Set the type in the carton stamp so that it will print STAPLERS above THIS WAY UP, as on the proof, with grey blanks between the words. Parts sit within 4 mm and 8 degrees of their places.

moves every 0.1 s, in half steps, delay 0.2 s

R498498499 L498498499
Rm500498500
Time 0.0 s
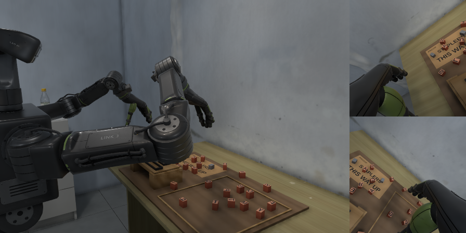C512 R513562475499600500581500559096t515488623i521606624m504606625r487607622l472604602e496548392 L458574548500600500419501441096t515512623i521394624m504394625r487393622l472396602e374558563

Ri498500500m500481499r500489501l500498501
Ri496500500m500456485r500458494l502476507
Ri495500500m502445462r502437467l506446496
Rm502459456r503449447l507439468
Ri498500500m502482469r502477457l505461455
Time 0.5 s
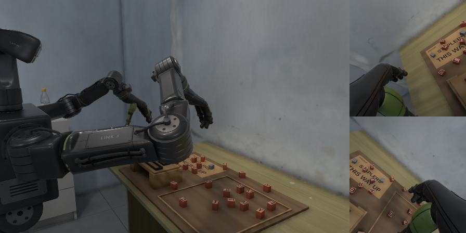C512 R513562475499600500581500559086t515488623i518605624m504572617r487577620l473589608e496548392 L458574548500600500419500441096t515512623i521394624m504394625r487393622l472396602e374558563

Rl501489465
Rm500499494l500500486
Rt500501500i500499500m500500495r500501495l500501493
R499496497t500512501i500489501 L495498502
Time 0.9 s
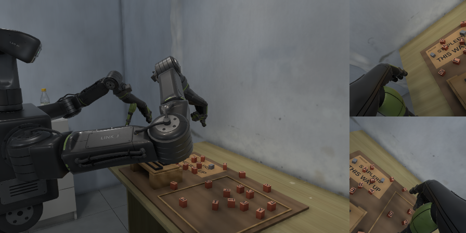C512 R513562475499600500581500559071t515488623i516605624m506543578r490539571l478538564e496548392 L458574548500600500419500441096t515512623i521394624m504394625r487393622l472396602e374558563

R499494497t500514501i500488501 L486498508
R498494499t500515501i500485501 L471498519500498500500
Rt500513500i500486500 L458498533
Rt500513500i500487500 L442498547500496500500
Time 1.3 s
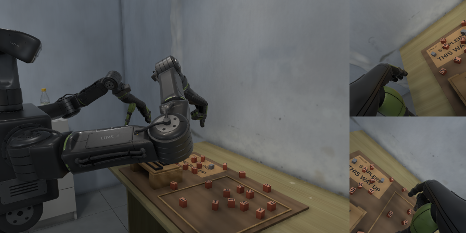C512 R514562475499600500581500559054t515500624i516594625m506543574r490540566l478539559e496547392 L456574549500600500419500441096t515512623i521394624m504394625r487393622l472396602e373559563

Rt500513500i500488500 L430498555500496500500
Rt500512500i500489500 L424498559500496500500
Rt500509500i500495500 L426496562500496500500
Rt500502500i500496500 L424498561500496500500
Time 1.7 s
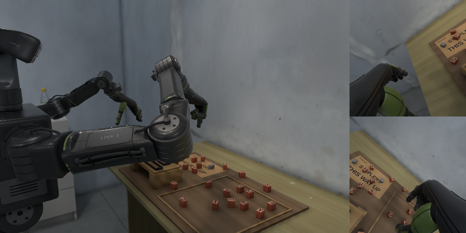C512 R513562475499600500581500559027t515517624i516575625m506543574r490540566l478539559e496547392 L441574562501600500421501439096t515512623i521394624m504394625r487393622l472396602e355560565

Rt500502500i499498500 L424498561500496500500
Rt500503499i500495499r500500499 L424498561499496502500
Rt501513497i501486497m500500497r500500497l501501498 L426496560499496502500
Rt500505499i500495499m500501500r500500499l501500500 L432496556502496501500
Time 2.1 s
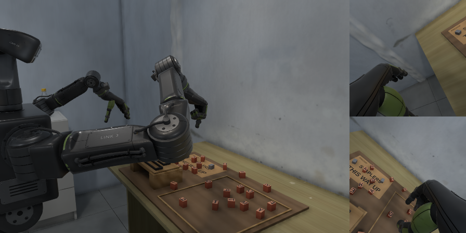C512 R513562476499600500581500559021t515521624i515572625m506543574r490540566l478539559e496547392 L427574574501600500423500437096t515512623i521394624m504394625r487393622l472396602e341561564

Rt501509498i501491498m500500498r500500498l501501498 L442498547502496501500
Rt499493502i499508502m500500502r500500502l500500501 L456498533
L471496521500498500500
L486496510
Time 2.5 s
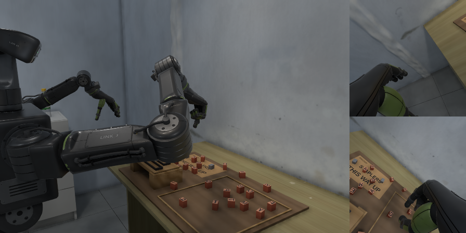C512 R513562476499600500581500559008t516530623i516563624m506543572r490540564l479539558e496547392 L412574587500600500424500434096t515512623i521394624m504394625r487393622l472396602e326560560

Rl500500501 L495498502
hold
hold
hold
hold
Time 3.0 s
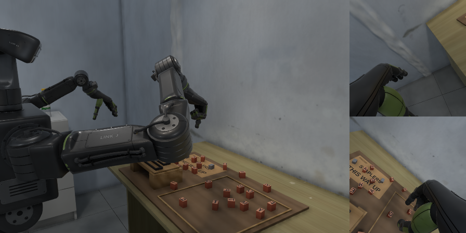C512 R513562476499600500581500559020t515522625i515571626m506543574r490540566l478539560e496547392 L410574588500600500425500434096t515512623i521394624m504394625r487393622l472396602e324559560

L500496496
R498496495 L500494494
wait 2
R500498496
R500494496 L499494497e496492500
R499486497e500488500 L499484497e496482499
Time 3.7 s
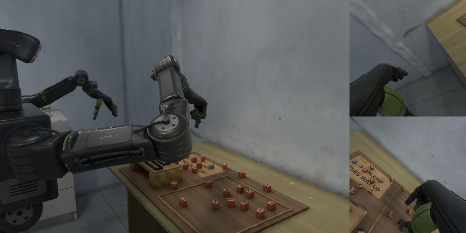C512 R513561475499600500581500559020t515522625i515571626m506543574r490540566l478539560e496547392 L410574588500600500425500434096t515512623i521394624m504394625r487393622l472396602e325559560

R499474497e500476500 L499472497e498472499
R499462497e500464500 L499462497e500464500
R499452497e500456500 L499452497e502458501
R501444498e499452502 L499444497e504454501
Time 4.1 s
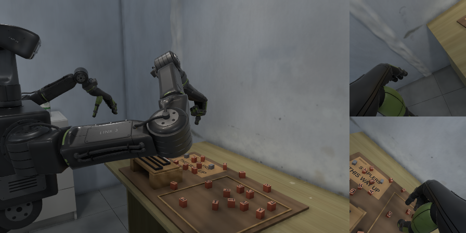C512 R513557475499600500581500559020t515522625i515571626m506543574r490540566l478539560e496544392 L410570588500600500425500434096t515512623i521394624m504394625r487393622l472396602e324556560

R501446496e499454502 L499446497e504456501
R500458496e500460500 L499456497e500460500
R499458497e500460500 L501456498e502460501
R499460497e500460500 L501458498e500460500
